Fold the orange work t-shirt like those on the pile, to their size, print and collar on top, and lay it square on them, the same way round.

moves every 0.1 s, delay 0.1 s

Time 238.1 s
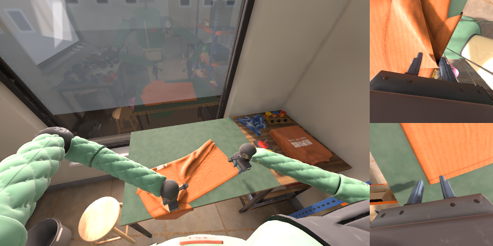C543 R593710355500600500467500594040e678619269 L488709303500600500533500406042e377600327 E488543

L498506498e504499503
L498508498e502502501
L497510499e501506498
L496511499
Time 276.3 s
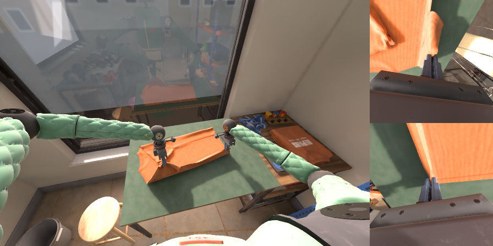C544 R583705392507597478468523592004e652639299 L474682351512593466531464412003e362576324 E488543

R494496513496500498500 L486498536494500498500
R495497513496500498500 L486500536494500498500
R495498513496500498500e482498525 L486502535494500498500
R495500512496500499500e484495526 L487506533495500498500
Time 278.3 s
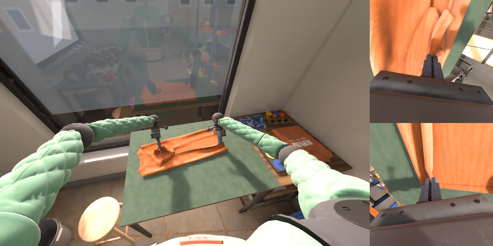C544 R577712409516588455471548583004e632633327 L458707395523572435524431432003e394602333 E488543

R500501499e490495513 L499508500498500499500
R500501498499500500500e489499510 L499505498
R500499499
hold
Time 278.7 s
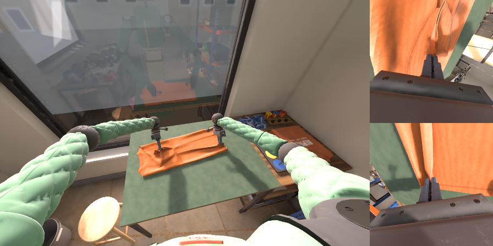C544 R577714409516587453471550582004e632630329 L458711396523571433523429433003e398605333 E488543

hold
R499498499
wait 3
L500498499
hold
hold
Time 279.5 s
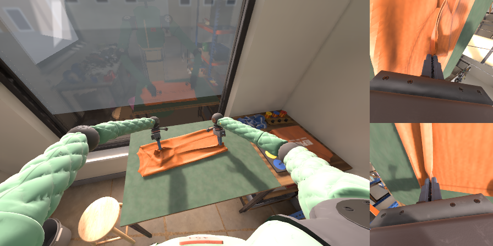C544 R577714409516587453471550582004e631630330 L458711396523571433523429433003e398605333 E488543

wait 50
R499500500 L498501500
R498501502 L498503502
R498502504 L498504503
R498502503500500500510 L498503503500500500510
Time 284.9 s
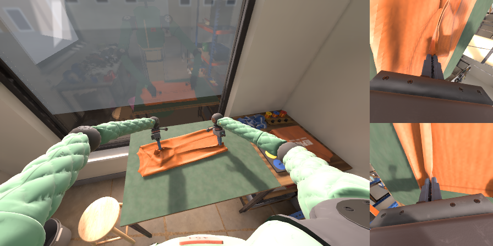C544 R577714410516587453471550582004e631630330 L457712397524571433523429433003e399606333 E488543

R499500500500500500505 L499500500500500500506
R500497497500500499512 L499497497500500500506
R500496495 L500496495
R500496495500500500516 L500496495501500500508
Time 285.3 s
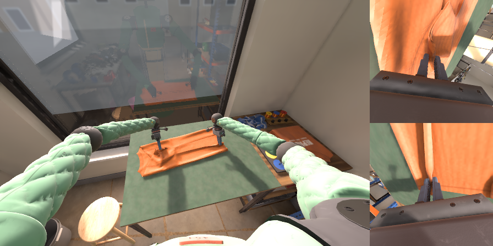C544 R576715410517587453472550582008e630630330 L457712397523570433523429434015e400607333 E488543

R500496495 L500495496
R501496496500500500507 L500495496500500500508
R501496496 L501496496
R501496496 L501496496
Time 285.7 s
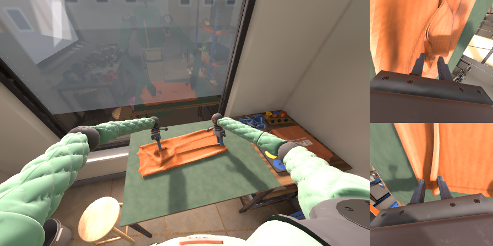C544 R577714409517587453471550582031e631630330 L458711396523571433523429433031e398606333 E488543

hold
hold
R498497502 L497497502
R496495506501500500500 L496496506501500500500
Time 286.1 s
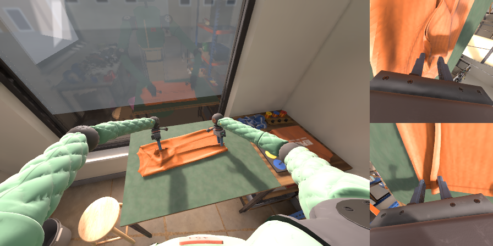C544 R577713408517587453471550582031e632630329 L458711396523571433523429433031e397605333 E488543

R495494510503500501500 L495494510504500501500
R495493512505500502500 L495494511507500502500
R495491512507500502500 L495492512510500503500
R495490512508500502500 L495491512510500504500
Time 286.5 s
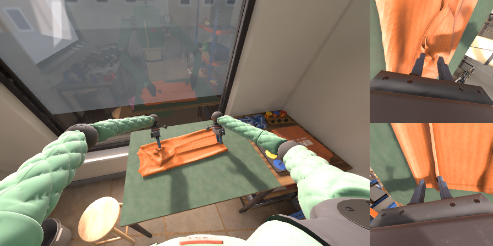C544 R575712413515589457471546584031e631629331 L456709400522575438525434429031e397603334 E488543

R495488512508500503500 L494489513511500504500
R494487512508500503500 L494488512511500504500
R495486511508500503500 L494487512511500504500
R495485511508500503500 L494486512511500504500
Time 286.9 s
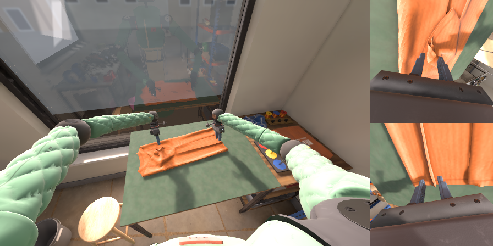C544 R573707419512594467469535589031e633627331 L454705406517585451528448420031e392597334 E488543

R496484510507500502500 L496486510510500503500e501487505
R496484509507500502500 L496485509509500503500
R497486506506500502500 L496486507508500503500
R497487505505500502500 L497487505507500502500
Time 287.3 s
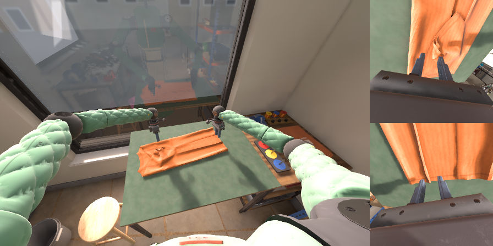C544 R572701423508597477468524592031e636625330 L453700411513592463530461413031e387588335 E488543

L498492502504500501500
R498495500 L499496500
hold
hold
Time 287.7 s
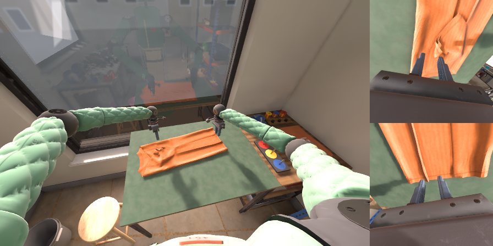C544 R572699424507598480468521592031e637624330 L452697412512594468531466411031e385585335 E488543

R499499499 L499499498
R497499499 L497499497 B500500499
R494498499 L493498495 B501499497
R490498499500499500500 L489498494500499500500 B502498494
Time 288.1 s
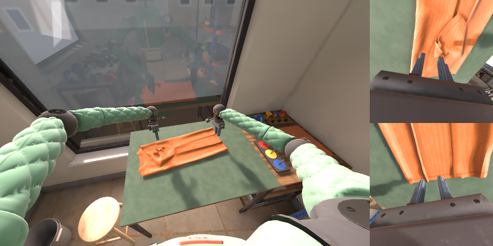C544 R571699424507598480468521592031e637624330 L452697412512594468531466411031e384585334 E488543

R486498500500498500500 L486498493500498500500 B503498491
R482499500500498500500 L484499491500498500500 B503498489
R479498500500498500500e477509510 L480499489500497500500 B503497487
R475498499500497500500 L476499487500497500500 B504497485
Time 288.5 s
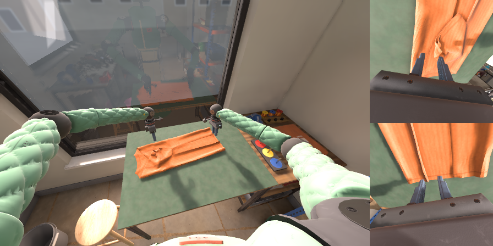C544 R565699425507598480465521591031e633625332 L446697409512594468533465412031e379584331 E488543

R472498498500496500500 L475498485500497500500 B505496484
R470498498501496500500 L472498484500496500500 B505496482
R467499498501496500500 L470499482500496500500 B505495480
R465498498500496500500 L468499481500496500500 B506495478
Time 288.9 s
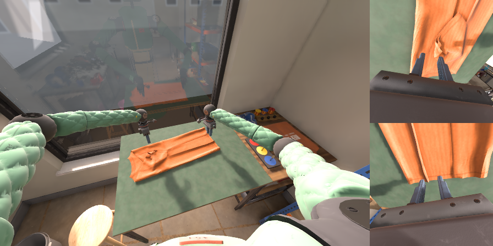C544 R553699425508598481460521589031e626627336 L435697403514594469538466414031e369583325 E488543

R463497498500496500500 L467499480500496500500 B507495478
R462498497500496500500 L466499478500495500500e479498483 B507495477
R459499496500495500500 L464499476500495500500 B507494475
R461498495500495500500 L465498476500495500500 B507494475
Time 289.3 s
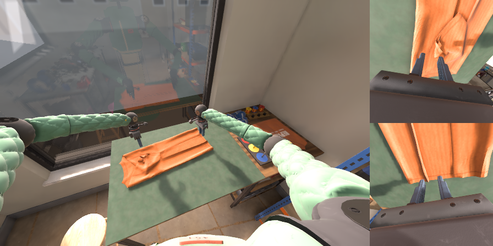C544 R538699424510598481455521587031e617629340 L422698395516594470543466417031e357581316 E488543

R461498494500495500500e464507511 L466497475500495500500 B507494475
R461498494500495500500e463508510 L467497475500495500500 B507495476
R463499493500496500500 L469498475500496500500 B506495476
R463498493500496500500 L469499474500496500500 B506495476
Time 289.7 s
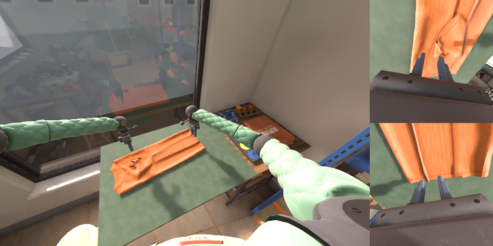C544 R522699422511598482449521583031e607632343 L408697385518594471549466420031e346578305 E488543

R465499493500496500500 L471499475500496500500 B506495477
R467499493501495500500 L473499477500496500500 B506495479
R470498493501496500500 L476498478500496500500e489498486 B506495480
R472498492500496501500 L478498478499496501500e491497488 B506496481
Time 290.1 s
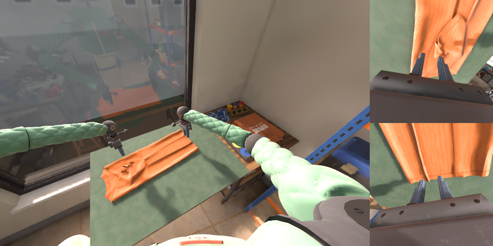C544 R508699420513598483444521580031e597632347 L396698376520594472554466423031e337577294 E488543

R476499493500497501500 L482497481500497500500 B505496484
R480499494500497500500 L484499483500497500500 B504497486
R482498494 L485498484 B503497487
R486498495500498500500 L489498487500498500500 B503498489
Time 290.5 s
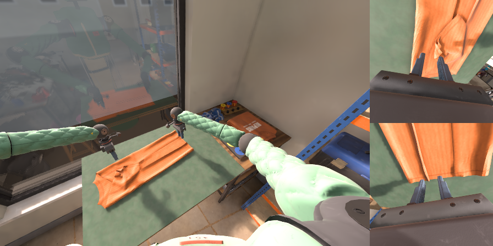C544 R497699418513598484440521577031e590633348 L388697368521594473557466426031e331574286 E488543

R489499495 L492498490 B502498492
R493499497 L496499494 B501499495
Re486503501 L498499496
R500498499
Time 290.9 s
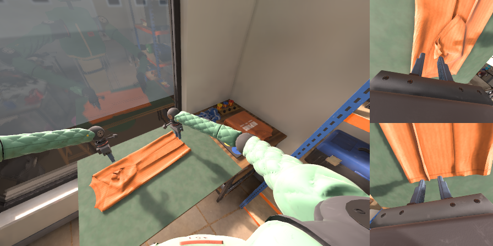C544 R493699416513598484439521577031e587633349 L385697365522594474558466426031e329574283 E488543

hold
hold
hold
hold
R503498497500503500500 L510496506500497501500
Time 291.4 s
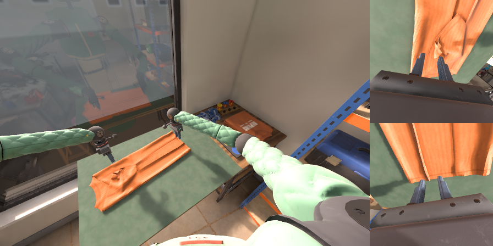C544 R493699417513598484439521577031e587634348 L384697365522594474558466426031e329574283 E488543

R505497496501506500500 L519495514500494502500
R506497495501507500500 L527494520500493502500
R507497495501508500503 L529494522501492503503
R507496494501510500500 L531493524501490503500
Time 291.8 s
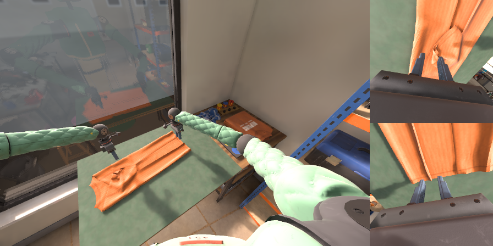C544 R494699416512598484444520581031e589635347 L391696370522594475564467430031e332574288 E488543

R506496494501511500500 L533493526501489503500e523504532
R506497493501512500500 L535493529500488503500e526504534
R507497493502512500500 L538493530500487504500e530506537
R508497492502513500500 L540494532501486504500e532507537
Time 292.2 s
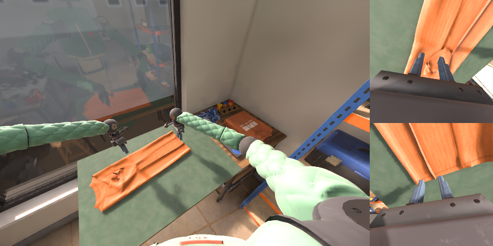C544 R496698413510598484458519589034e592637345 L404694381521595479575470441034e339574298 E488543

R508497493502514500500 L542494533501486504500e534504537
R508498492501515500500 L542495533501485505500
R508498492501516500503 L542495533501484505503
R507498493502517500500 L542497533501483505500
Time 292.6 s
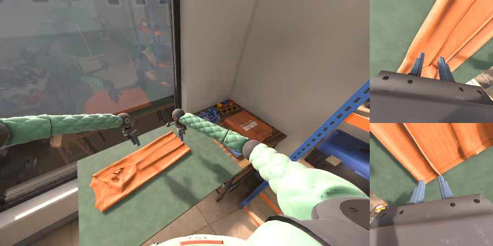C544 R499697410507599484477517596034e597640341 L421693395519597484588476459034e351574312 E488543

R507498493502517500500 L542497534501482505500
R507500492502517500500e500511490 L541498534501482505500
R506500494502518500500 L539499532501482505500
R505501493502518500500 L538501530501481505500
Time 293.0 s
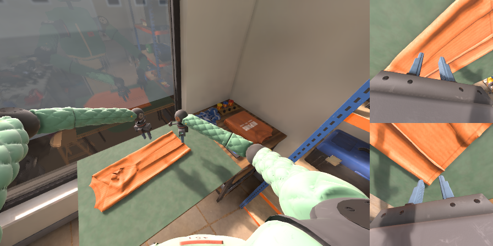C544 R502697408503599486501514599037e600643336 L437692410516598488597482482037e365575324 E488543

R505500494502519500500 L536502529501481506500e551508530
R505503494502519500500 L533503527501481506500
R504503495502518500503 L531503526501482506500
R503503495502518499500 L528504523501481505500
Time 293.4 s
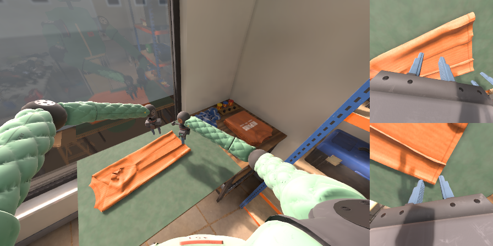C544 R503698405500599488528511595037e602647331 L452693422510599493599490509037e382575335 E488543

R503503495503518499500 L525505521501482505503
R502504496503518500500 L522506518501482505500
R502505496502517500500e492510490 L520507516501483505500
R501505497502517500500 L517508514501483505500
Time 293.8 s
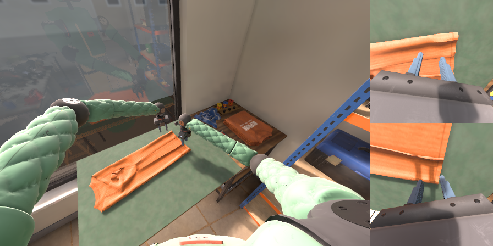C544 R505700404497600492552508585040e604651326 L463696432505600495594497535040e398577342 E488543

R500506496502516500500 L514509512501483505500
R500506498502515500500 L511509509501484505500
R500506498501514499503 L509508507501486504500
R500506498501510499500 L508509505501490503500
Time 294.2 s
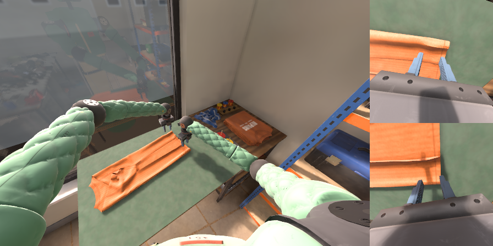C544 R505703403496600495570506571040e602655322 L469701438498600496582503556040e411582345 E488543

R500505498 L506509504501495502503
R501506498501501500500 L505508503
R500505498500501500504 L503507502
R500505498500500500500 L502507501
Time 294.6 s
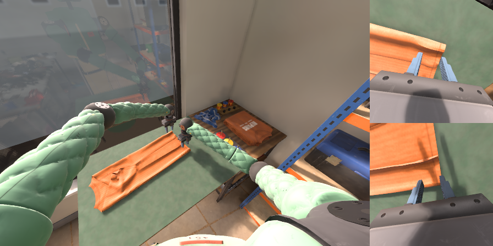C544 R505706403496600497576505564040e602657320 L472705440496600497576506564043e419585346 E488543

R500504499 L501507500
R500504499 L501506499
R499503499 L500504499
L499501499
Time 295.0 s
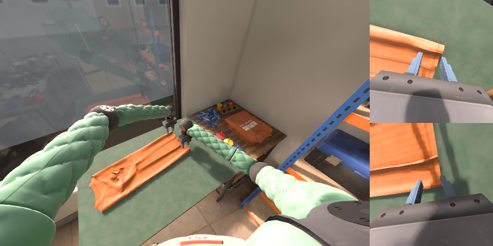C544 R506709403496600496576505564044e602657319 L473709441496600497577505564043e422589346 E488543

hold
hold
R500500498 L500499498
R501502498 L501501498
R501504499 L503504498
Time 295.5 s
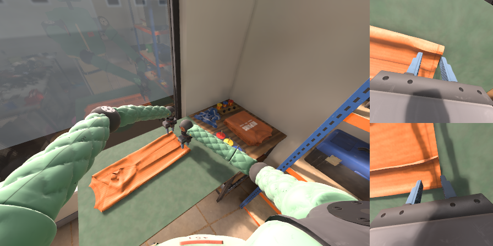C544 R506710403496600496576505564044e602657319 L473710441496600497577505564043e422590346 E488543

R502506499500501500500 L504506498
R502508499 L503508497500501500500
R502510498 L503509497
R502510498e492504499 L503509498
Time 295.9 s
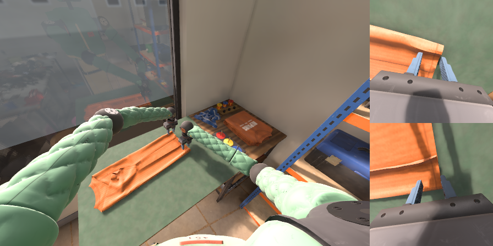C544 R506713402496600496577506564044e602658318 L475713441496600497577506564043e425592345 E488543

R501510498 L502509498
R500508499501501500500 L501508497
R500507499 L500506498
R500505499 L500503499500501500500
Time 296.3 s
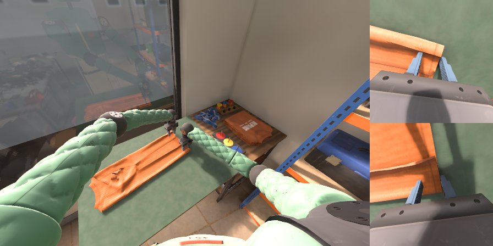C544 R507718402496600497577505563044e601659317 L476718440496600496577506563043e428596345 E488543

R500504499 L500502498
L499501498
R500503498499500500500
hold
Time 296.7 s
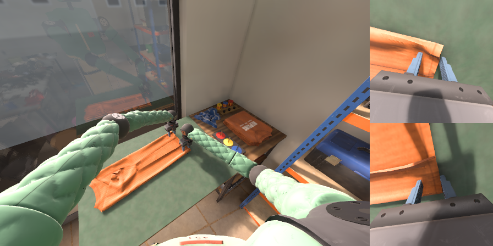C544 R507719403496600498578505563044e601660317 L476719441495600496578506563043e430598345 E488543

hold
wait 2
L500500498
R499502498499500501500
R499502498497500503500 L500500498500500500500
